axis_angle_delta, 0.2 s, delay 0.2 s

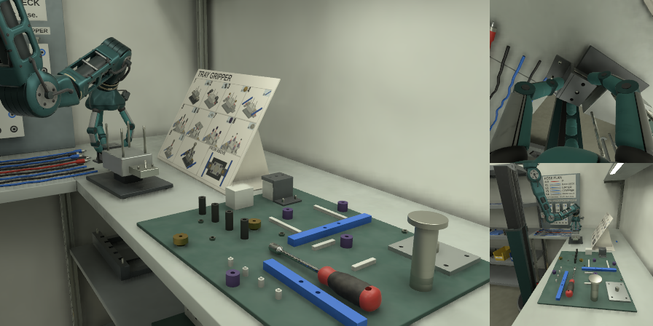R 424 161 86, -2 -2 -100, -15 -99 3, 48, tips 0 -22 151, 33 19 152, -32 18 152. Base. Camera -260 -924 361, 72 64 -26, 66 -75 0

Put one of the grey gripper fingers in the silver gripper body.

position: -0.1 -0.1 -1.0; rotation: 0.67 -0.74 0.00 1.1; gripper: 3.3; thumb: 0.0 0.8 -0.3; index: -2.1 -0.9 -0.7; middle: 2.1 -0.8 -0.7
base: 0.0 0.0 0.0
